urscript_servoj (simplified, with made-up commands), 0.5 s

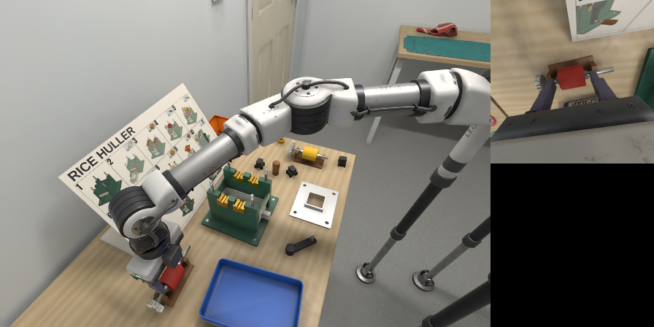R joints 7 85 -100 52 -87 80 -120, 873 218 57, -1 1 -100, -25 -97 0, 66. Torso joints 652. Base. Camera 669 437 614, 8 -71 -69, -100 -9 -2
servoj([0.1222, 1.4867, -1.7417, 0.9048, -1.5206, 1.3876, -2.1018])
rq_move(103)
set_torso([0.652])
set_base([0.000, 0.000, 0.0000])

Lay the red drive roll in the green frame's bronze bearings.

servoj([0.1211, 1.4836, -1.7433, 0.9035, -1.5228, 1.3835, -2.1016])
rq_move(196)
set_base([0.000, 0.000, -0.0001])
